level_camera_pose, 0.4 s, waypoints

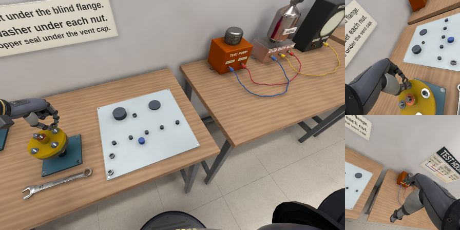R 215 94 397, 0 100 0, -17 0 99, 96, tips 15 -12 123, 21 106 124, 4 106 125, -13 107 122, -28 104 102. L -414 453 311, 1 100 0, -37 0 -93, 5, tips 15 -34 124, 15 -62 125, 7 -44 63, -10 -42 56, -22 -42 51. Camera 603, 0 79 61, 100 0 0
R554523349500600500483500599096t500500500i500500500m500500500r500500500l500500500 L396613328501600500463500407005t500500500i500500500m500500500r500500500l500500500

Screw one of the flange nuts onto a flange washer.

R554523350 L394614327500600500465500406000t501487496i502513496
